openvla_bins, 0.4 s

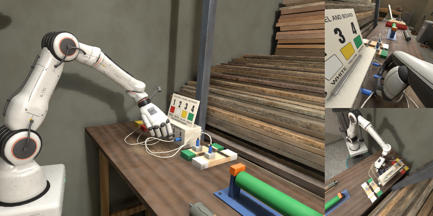R 23 149 1129, 30 84 45, 45 29 -84, 0, tips 24 52 154, 26 80 157, 9 64 89, -14 61 80, -31 59 73. Base. Camera 443, 5 -97 -24

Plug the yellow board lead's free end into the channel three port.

133 129 131 128 129 128 0 128 128 128 128 128 128 128 128 128 128 128 128 128 128 128 128 128 128
